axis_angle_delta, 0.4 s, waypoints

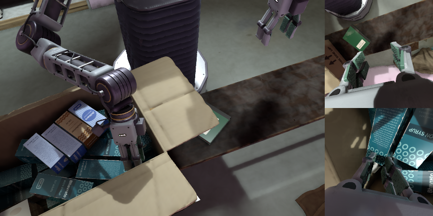R 720 -289 705, 43 -7 -90, -84 33 -42, 26. L 555 218 861, 0 0 -100, 0 100 0, 70. Camera 1016 -269 1356, -55 14 -82, 33 94 -6

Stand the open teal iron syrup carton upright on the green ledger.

right position: 0.1 -0.2 1.0; rotation: 0.62 0.27 -0.74 0.2; gripper: 3.1
left position: 0.1 0.0 0.0; rotation: 0.88 0.47 -0.02 0.1
